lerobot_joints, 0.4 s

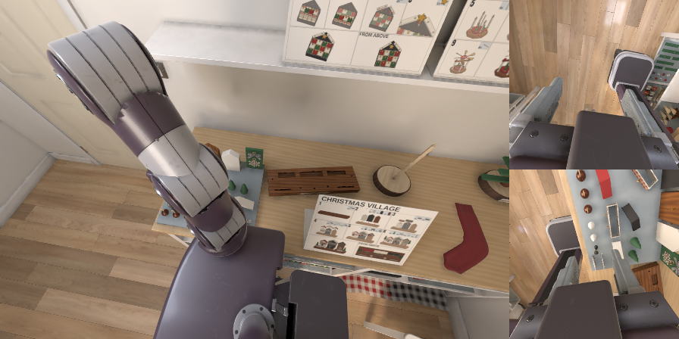R joints 34 7 16 133 2 24 -36, 271 -328 359, 0 1 -100, 0 -100 -1, 52. L joints 48 19 21 107 0 33 -48, 300 454 340, 0 0 -100, 0 -100 0, 94. Torso joints 882. Base. Head -80 59. Camera -47 -66 962, 9 -51 -86, -98 -17 0
{"right_j1.pos": 34.2, "right_j2.pos": 6.7, "right_j3.pos": 16.2, "right_j4.pos": 133.2, "right_j5.pos": 1.6, "right_j6.pos": 24.0, "right_j7.pos": -35.9, "right_grip.pos": 56, "left_j1.pos": 47.9, "left_j2.pos": 19.3, "left_j3.pos": 21.4, "left_j4.pos": 106.5, "left_j5.pos": 0.1, "left_j6.pos": 32.9, "left_j7.pos": -48.0, "left_grip.pos": 100, "t1.pos": 881.9, "forward.pos": 0.0, "left.pos": 0.0, "turn_left.pos": 0.0, "pan.pos": -80.0, "tilt.pos": 58.9}

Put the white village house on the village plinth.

{"right_j1.pos": 52.2, "right_j2.pos": 16.9, "right_j3.pos": 18.5, "right_j4.pos": 124.6, "right_j5.pos": -1.0, "right_j6.pos": 19.8, "right_j7.pos": -51.4, "right_grip.pos": 56, "left_j1.pos": 47.9, "left_j2.pos": 19.2, "left_j3.pos": 21.5, "left_j4.pos": 106.6, "left_j5.pos": 0.0, "left_j6.pos": 32.8, "left_j7.pos": -47.9, "left_grip.pos": 100, "t1.pos": 881.8, "forward.pos": 0.0, "left.pos": 0.0, "turn_left.pos": 0.0, "pan.pos": -80.0, "tilt.pos": 58.9}
